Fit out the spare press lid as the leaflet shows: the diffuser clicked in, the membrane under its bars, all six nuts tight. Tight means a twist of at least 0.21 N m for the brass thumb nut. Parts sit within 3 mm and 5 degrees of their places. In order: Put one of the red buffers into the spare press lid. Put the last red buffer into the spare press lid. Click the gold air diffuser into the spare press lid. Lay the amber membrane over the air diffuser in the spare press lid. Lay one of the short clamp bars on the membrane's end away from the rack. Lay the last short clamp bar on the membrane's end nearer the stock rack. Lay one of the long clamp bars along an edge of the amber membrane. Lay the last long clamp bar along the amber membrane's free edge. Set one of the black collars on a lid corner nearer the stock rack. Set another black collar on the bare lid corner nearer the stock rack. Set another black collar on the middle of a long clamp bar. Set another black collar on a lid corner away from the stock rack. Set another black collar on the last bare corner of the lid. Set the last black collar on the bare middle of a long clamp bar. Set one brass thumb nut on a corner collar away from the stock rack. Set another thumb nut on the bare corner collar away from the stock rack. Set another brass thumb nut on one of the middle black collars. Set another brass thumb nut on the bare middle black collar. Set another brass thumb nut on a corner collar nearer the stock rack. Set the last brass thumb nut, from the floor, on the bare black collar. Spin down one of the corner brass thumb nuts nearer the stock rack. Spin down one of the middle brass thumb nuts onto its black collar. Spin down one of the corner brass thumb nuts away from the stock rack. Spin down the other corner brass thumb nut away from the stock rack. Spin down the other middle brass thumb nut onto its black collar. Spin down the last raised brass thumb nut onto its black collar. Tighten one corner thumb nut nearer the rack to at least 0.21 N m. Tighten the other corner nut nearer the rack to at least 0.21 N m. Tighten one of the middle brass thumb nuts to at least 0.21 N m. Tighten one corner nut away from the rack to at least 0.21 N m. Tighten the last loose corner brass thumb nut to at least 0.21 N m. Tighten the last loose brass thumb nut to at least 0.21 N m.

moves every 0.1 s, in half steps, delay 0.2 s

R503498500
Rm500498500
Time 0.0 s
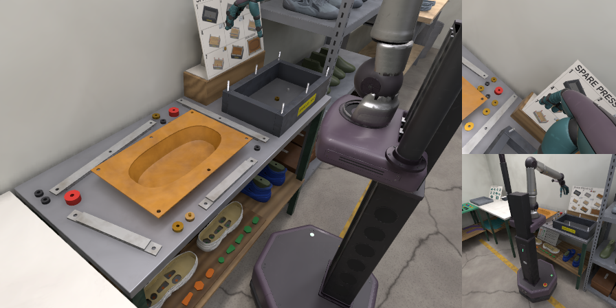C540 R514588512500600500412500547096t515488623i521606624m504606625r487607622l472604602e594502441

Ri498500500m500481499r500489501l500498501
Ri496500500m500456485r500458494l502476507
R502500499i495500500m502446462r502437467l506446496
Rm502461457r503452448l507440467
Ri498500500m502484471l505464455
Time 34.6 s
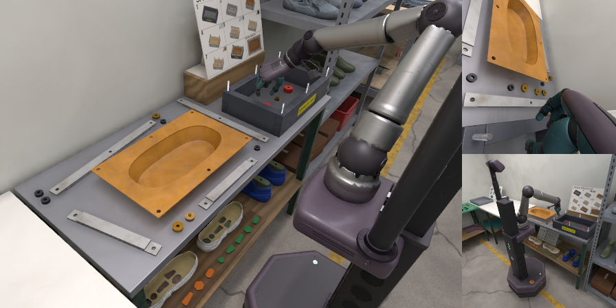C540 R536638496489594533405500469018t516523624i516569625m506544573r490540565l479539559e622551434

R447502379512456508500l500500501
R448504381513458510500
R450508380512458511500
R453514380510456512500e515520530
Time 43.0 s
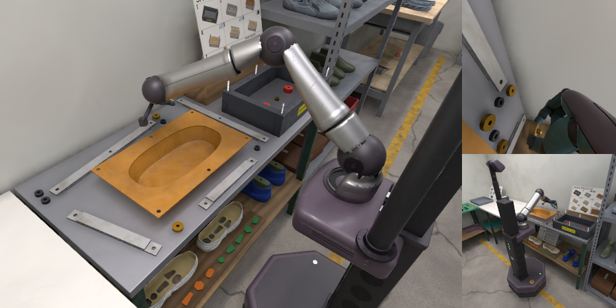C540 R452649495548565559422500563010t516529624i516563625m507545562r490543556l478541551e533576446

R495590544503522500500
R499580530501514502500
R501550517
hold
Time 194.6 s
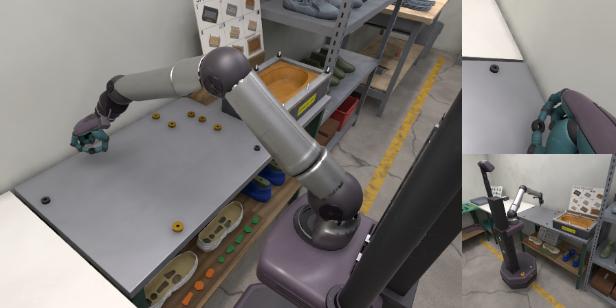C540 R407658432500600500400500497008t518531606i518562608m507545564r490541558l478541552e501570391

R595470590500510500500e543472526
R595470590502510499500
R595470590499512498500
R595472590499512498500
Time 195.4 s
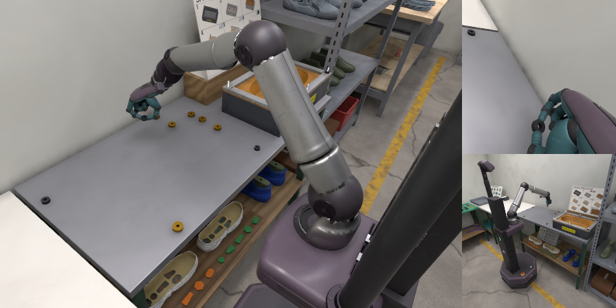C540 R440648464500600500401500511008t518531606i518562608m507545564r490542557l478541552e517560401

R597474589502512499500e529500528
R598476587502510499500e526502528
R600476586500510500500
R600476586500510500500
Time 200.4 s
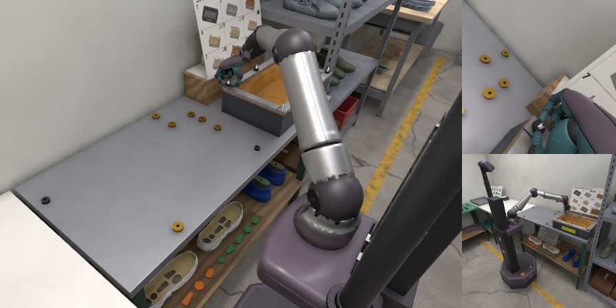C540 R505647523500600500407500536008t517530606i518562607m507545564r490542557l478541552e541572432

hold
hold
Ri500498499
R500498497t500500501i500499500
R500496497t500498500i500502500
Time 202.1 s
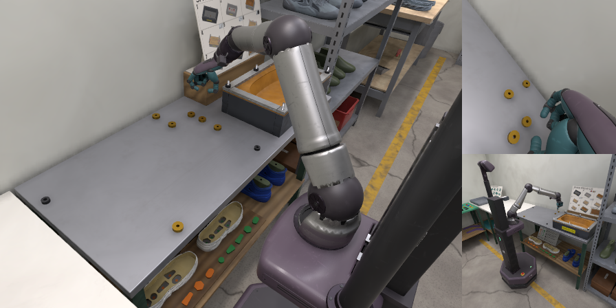C540 R481642499500600500403500526019t517523606i517571608m507544573r490541564l479539559e532560416

R406508399500488500500
R406508399500488500500e468492456
R406510399500488500500e466496458
R407512400500488500500e466500460
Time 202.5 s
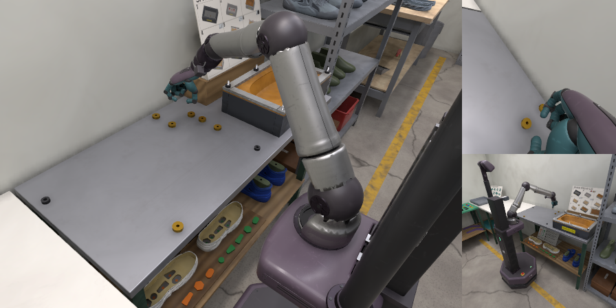C540 R463644481501600500402500519019t517523606i517571608m507544574r490540566l478539559e528557407

R407512400500490500500e466502463
R407512400501490502500e465504465
R409512399498488501500e463508466
R409514399498488501500
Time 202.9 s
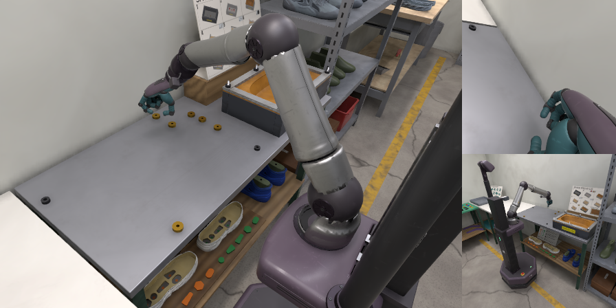C540 R446646464501600500401501512019t517523606i517571608m507544574r490540566l479539559e522556400

R410516401500488500500
R409516399501488502500
R410516398501488502500
R410516398498488501500
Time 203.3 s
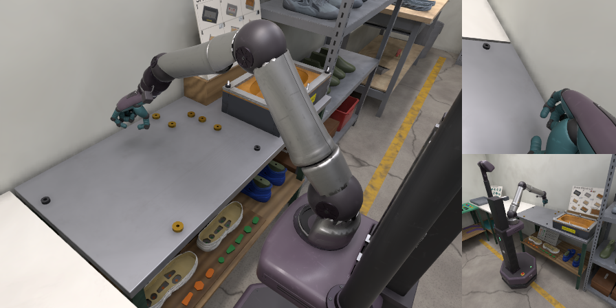C540 R430649446501600500400501505019t517523606i517571608m507544574r490540566l479539559e515558394

R410516401500488500500
R410516401500490500500e445536460
R410514401501490502500e445540457
R412514399500488503500e445544457
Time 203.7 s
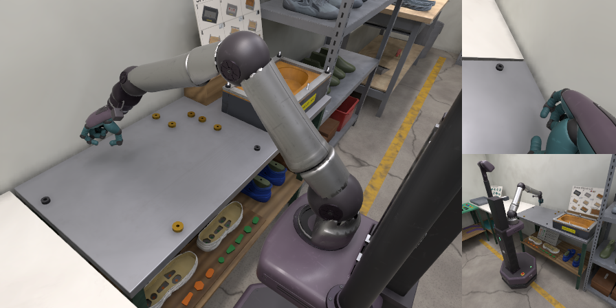C540 R413652428501600500400501497019t517523606i517571608m507544574r490540566l479539559e507562389

R412516399498488501500e446552462
R410516401498488501500
R414518405500490500500
R431526422501492502500
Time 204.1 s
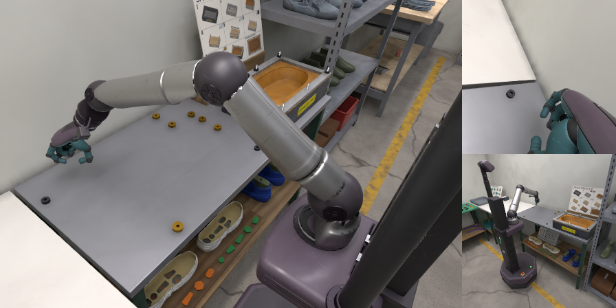C540 R397655410500600500400500490019t517523606i517571608m507544574r490540566l479539559e498570381

R452534444501494502500
R477526470
R490512488498498501500
hold
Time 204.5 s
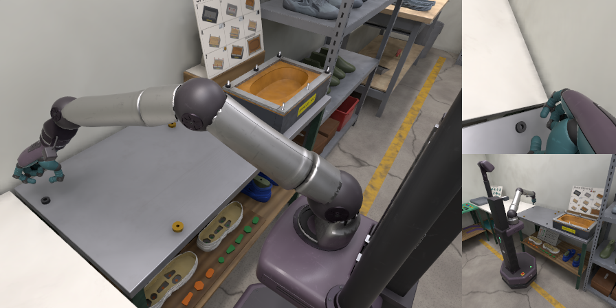C540 R383660396501600501401501485019t517523606i517571608m507544574r490540566l479539559e489580376

hold
hold
hold
hold
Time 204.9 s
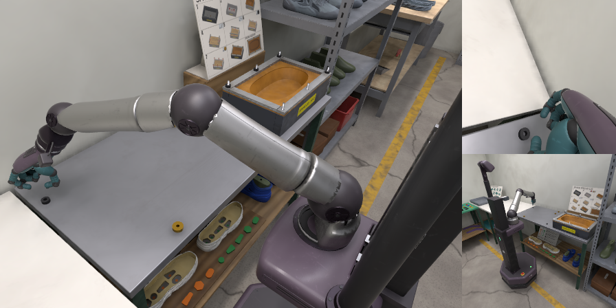C540 R382662394500600500401500484019t517523606i517571608m507544574r490540566l479539559e488582376

R505498503
hold
R505498503
hold
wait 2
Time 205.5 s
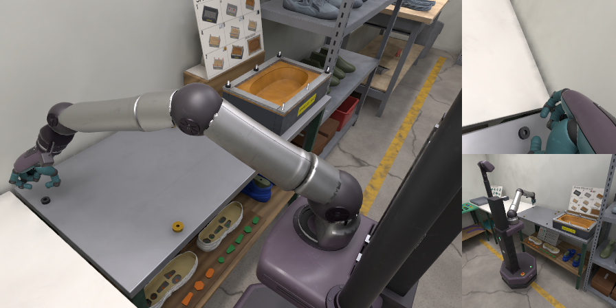C540 R382662394500600500401500484019t517523606i517571608m507544574r490540566l479539559e488582376

R503516500
R503536500
R503554500
R504556502t501505500i501495500
R504548502
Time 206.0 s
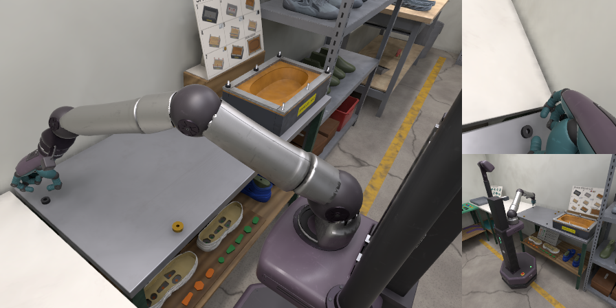C540 R382666394500600500401500484019t517523606i517571608m507544574r490540566l479539559e488583376

R504538502i500495500
R503522500i500495500
Rt500501500i501495500
Rt500502500i501495500
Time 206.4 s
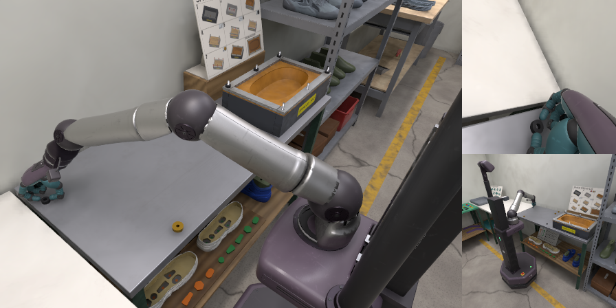C540 R382674395500600500401500484011t518528606i517565608m507544574r490540566l479539559e486586378

Rt500499500i500499500
Rt500502499i500498499m500500499r500500499l500500499
Rt500503499i500497498m500500497r500500497l501500497
Rt500504499i500496498
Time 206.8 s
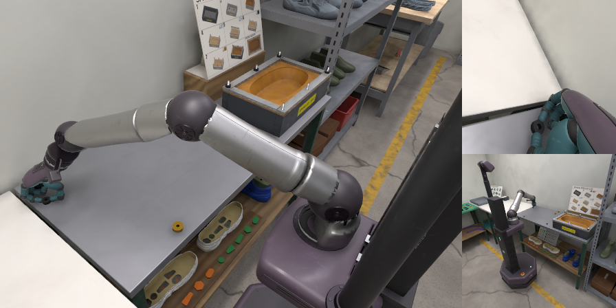C540 R382675395500600500401500484010t518528606i518562608m507544574r490540566l478539559e486587378

R503494500i501495498m500500497r500500497l501501497
R508470503t500503499m500500497r500500497
R522446510500502500500m500500497l500500498
R553438528501506502500m500500497r500500497l500500498e537434494
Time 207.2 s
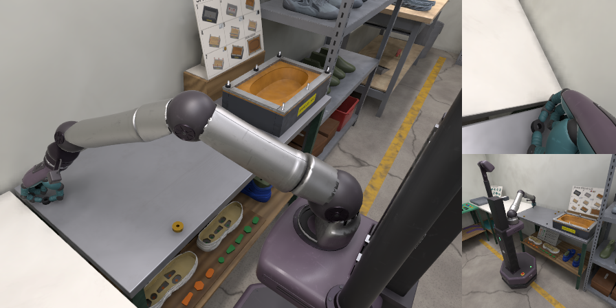C540 R382675395500600500401500484008t518530606i518562608m507544570r490540562l479540556e486587378

R586446545500512500500e552416503
R606458557500514500500m500500497r500501498l500501498e566410512
R616464562500516500500e569416520
R617470563500514500500e572424520
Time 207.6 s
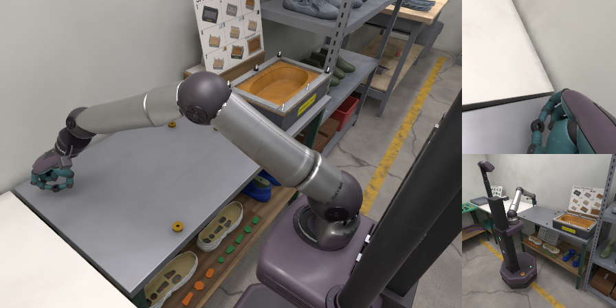C540 R392665400500600500401500489007t518531606i518562608m507544567r490540559l479540553e492576378

R618470562500514500500m500501499r500501499
R618470562499514498500
R618468562499516498500
R617470563500516497500
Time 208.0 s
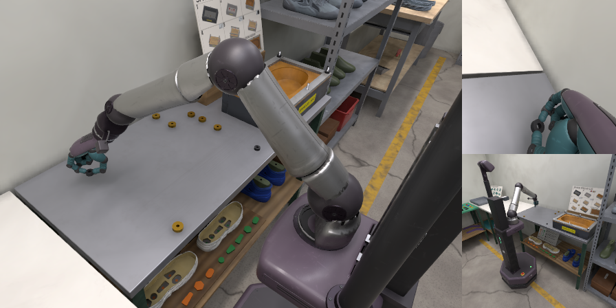C540 R412660411499600500400499498007t518531607i518562608m507545565r490541558l478541552e505562381

R617470563502516499500
R617470563500514500500
R617470563500514500500
R618470562499514498500
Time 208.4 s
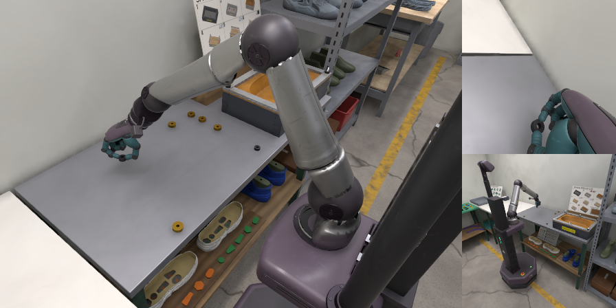C540 R433655422500600500400500508008t518531607i518562608m507545564r490541558l478541552e519552384

R618470562499516498500e563472491
R618472562499516498500
R617472563502516499500
R617474563502514499500
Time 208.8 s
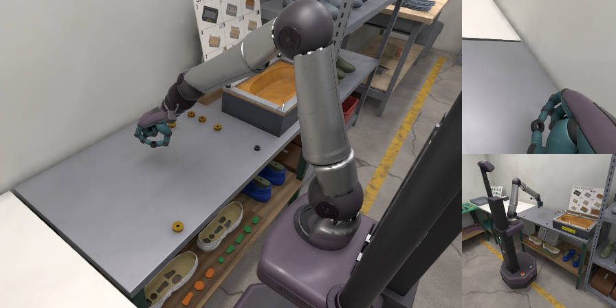C540 R454649433500600500401500517008t518531607i518562608m507545564r490541558l478541552e532545385

R617474563500514500500
R618476562500514500500
R618478562499516498500
R618478562499516498500
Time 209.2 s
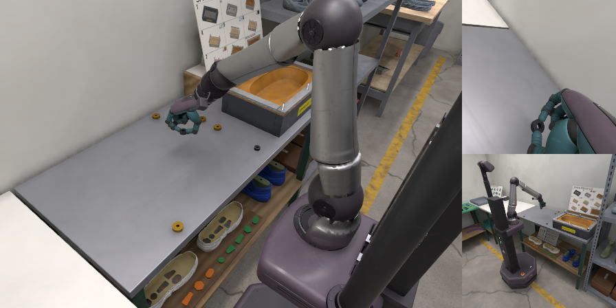C540 R474645444500600500403500526008t518531607i518562608m507545564r490541558l478541552e543542383

R618478562499516498500
R620480563500514500500
R620480563500514500500
R618480565500516500500
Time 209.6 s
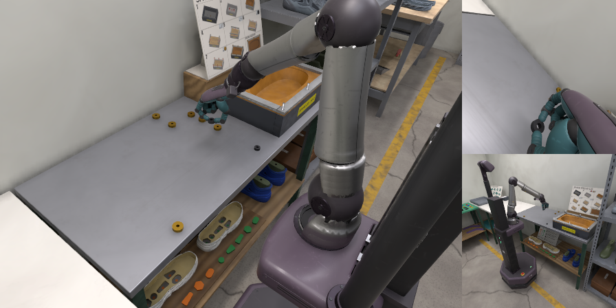C540 R495641455500600500406500535008t518531607i518562608m507545564r490541558l478541552e549540382

R617480563502516499500
R618480562502516499500
R618480562500514500500
R618480562500514500500e497508534
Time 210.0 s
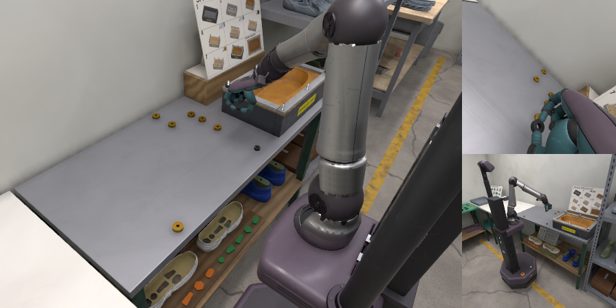C540 R516638467500600500410500544008t518531607i518562608m507545564r490541558l478541552e552540383

R618480562500514500500
R617480560499516498500
R614482560500516500500
R598488550500514500500
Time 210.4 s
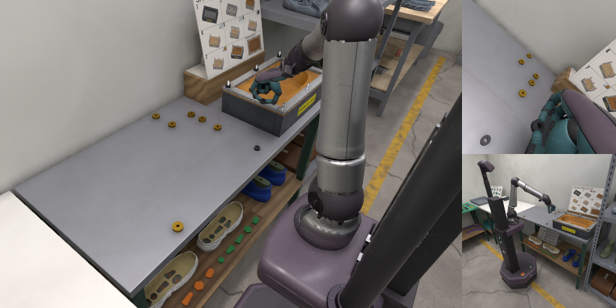C540 R537634478500600500414500551008t518531607i518562608m507545564r490541558l478541552e553541389

R576496540500510500500
R546500524
hold
hold
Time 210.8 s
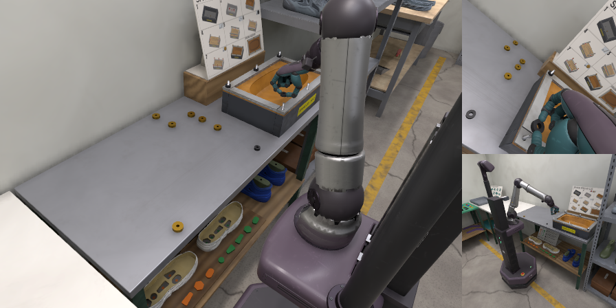C540 R553633487500600500418500558008t518531607i518562608m507545564r490541558l478541552e554544397

hold
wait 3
R499498496
hold
hold
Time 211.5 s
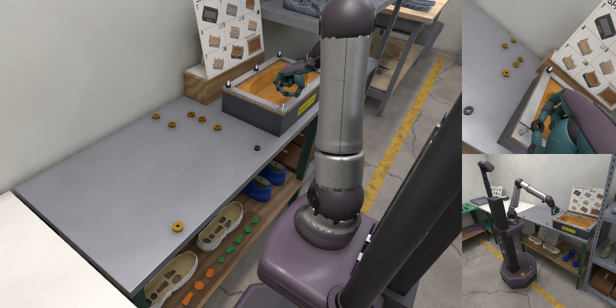C540 R554633488500600500419500558008t518531607i518562608m507545564r490541558l478541552e554544399

hold
hold
R498516501
R498530501
R498538501
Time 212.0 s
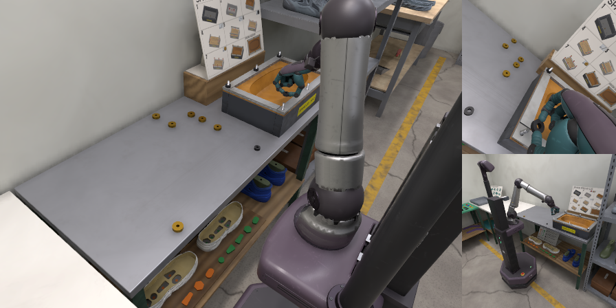C540 R554633487500600500419500558008t518531607i518562608m507545564r490541558l478541552e554544398

R500534500
R500522500
hold
hold
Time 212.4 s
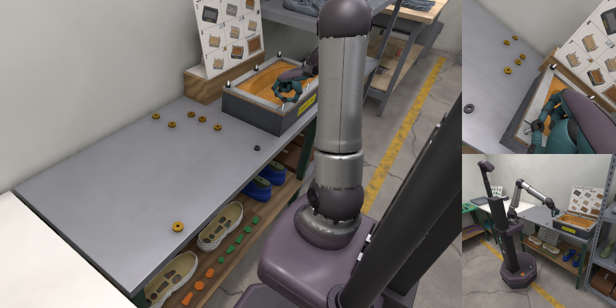C540 R554639488500600500419500558008t518531607i518562608m507545564r490541558l478541552e554546401

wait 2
R500500497
R500502497
R500506497
R500510497
R500512497
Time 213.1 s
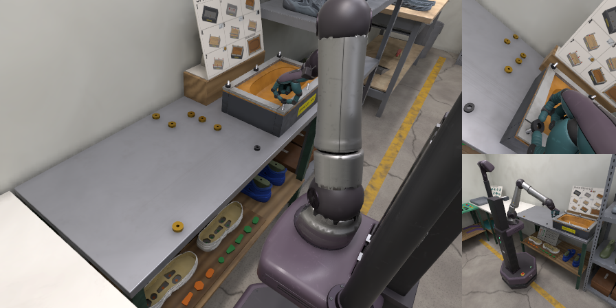C540 R554640488500600500419500558008t518531607i518562608m507545564r490541558l478541552e554546402

R502512499
R502512499
R502512499
R502512499
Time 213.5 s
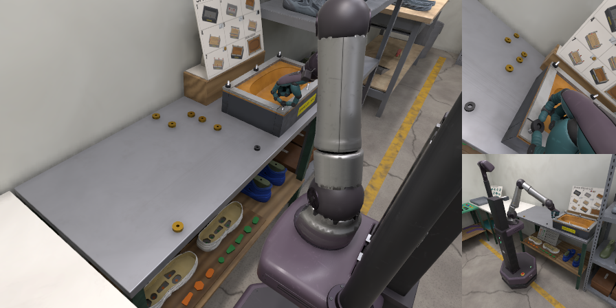C540 R554642488500600500419500558008t518531607i518562608m507545564r490541558l478541552e554546403

R502512499
R502512499
R500512497
R500512497
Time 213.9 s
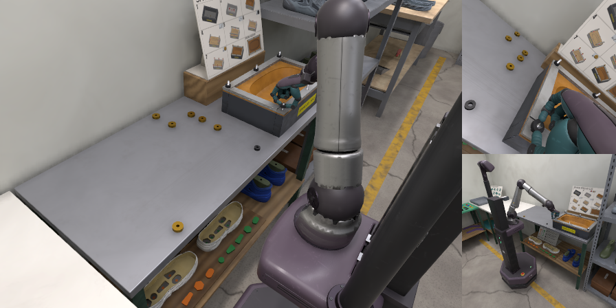C540 R554645488500600500419500558008t518531607i518562608m507545564r490541558l478541552e554547404

R500512497
hold
hold
hold
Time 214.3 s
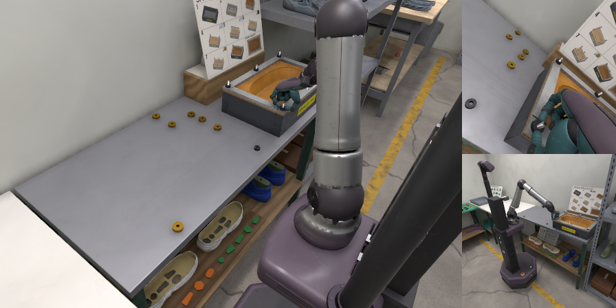C540 R554647488500600500419500558008t518531607i518562608m507545564r490541558l478541552e554547405

Ri501496499r500501500
R502498499t500501500i500499500
Rt500499500i500501500r500499500
R500494497r500499500
R494476492t500497500i500502500
R484462482t500495501i500504499
R466478460t499492501i499508499m500499504r500500503l500499503
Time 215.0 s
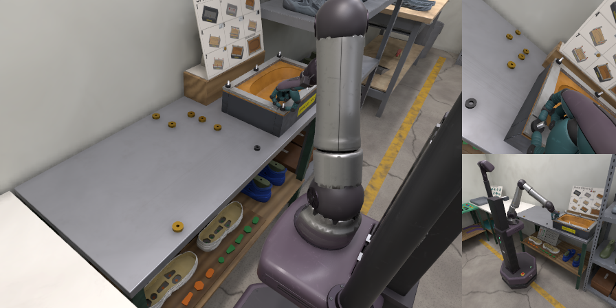C540 R554647488500600500419500558010t518529607i518564608m507545564r490541558l478541552e554547405

R447510438t499496499i499506499m500499507r500500504
R436538425t499499499i499503500m500499507r500499503
R433550421m500500505r500500502l500500502
R437556423r500500502
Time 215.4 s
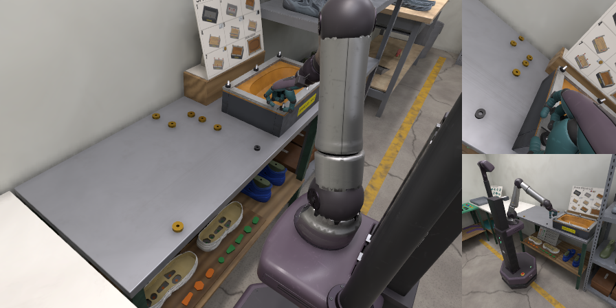C540 R547645480500600500419500558020t517523607i517571607m507544570r490541561l478540555e554544398

R439560428m500500502r500500502l500500502
R453560445r500500502
R472556464r500500502l500500502
R487538482r500500502
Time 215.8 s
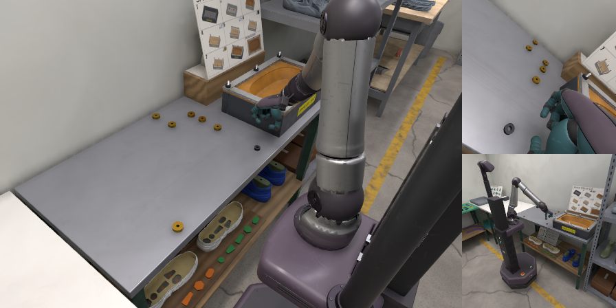C540 R536655467500600500419500558019t517523606i517571608m507544574r490541563l478540557e553542392

R496520493l501500501
Rl501499501e491502502
hold
hold
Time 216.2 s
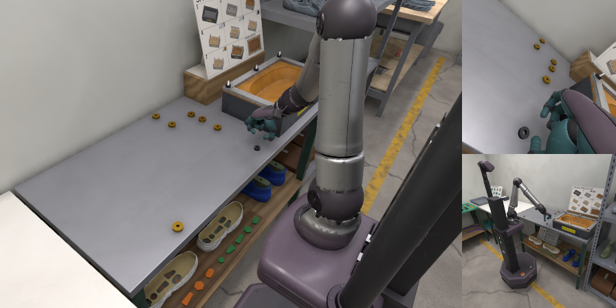C540 R533661464500600500419500558019t517523606i517571608m507544574r490541566l478540559e552543394

hold
R502518499
R500538500
R500556500
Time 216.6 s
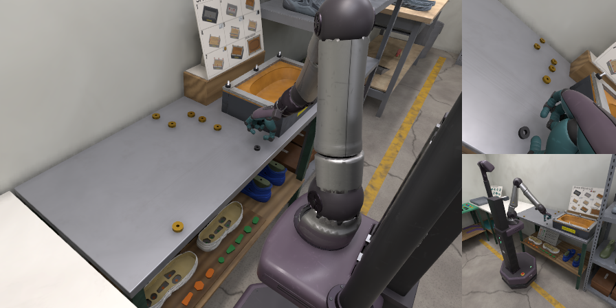C540 R533662464500600500419500558019t517523606i517571608m507544574r490541566l479539559e551543394

R501558502t501505500i501495500
R502552499
R502540499t500504500i500495500
R502524499i500495500
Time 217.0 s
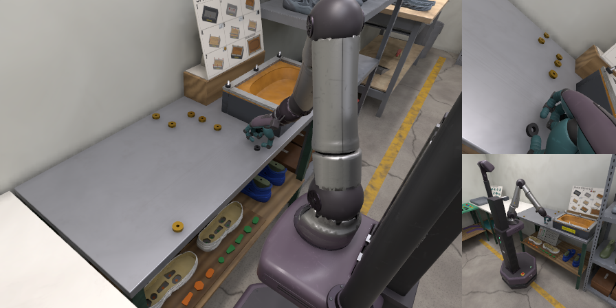C540 R533671464500600500419500558015t517526607i517568608m507544574r490541566l479539559e550546401

Rt500501500i501495500
Rt500502500i501495500
Rt500499499i500499499
Rt500502498i500498498m500500498r500500498l500500498
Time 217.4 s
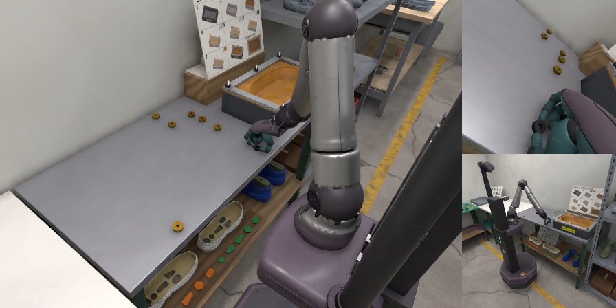C540 R533675464500600500419500558010t517528607i518563608m507544574r490541566l479539559e549549406

Rm500500497r500500497
Rt500504499i500497499m500500497l501500497
R502494499m500500497r500500497
R501470502i500496499m500500497r500500497l501501498
